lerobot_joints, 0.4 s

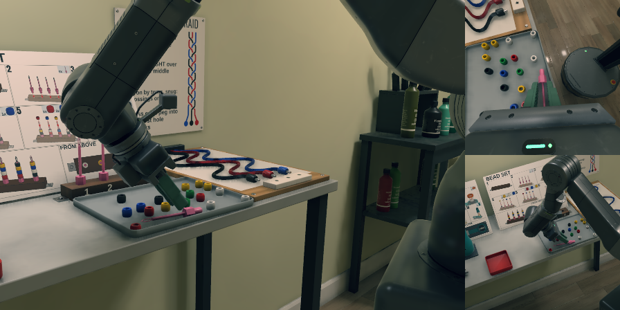R joints -17 56 86 -28 68 152, 528 -23 40, -27 -54 -80, -89 46 0, 18. Torso joints 472. Camera 96 579 272, 47 -86 -20, -88 -48 3
{"j1.pos": -16.5, "j2.pos": 55.8, "j3.pos": 86.3, "j4.pos": -28.1, "j5.pos": 67.9, "j6.pos": 151.6, "grip.pos": 16, "t1.pos": 471.8}

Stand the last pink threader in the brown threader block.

{"j1.pos": -16.5, "j2.pos": 57.6, "j3.pos": 86.2, "j4.pos": -28.5, "j5.pos": 66.5, "j6.pos": 152.4, "grip.pos": 0, "t1.pos": 471.8}
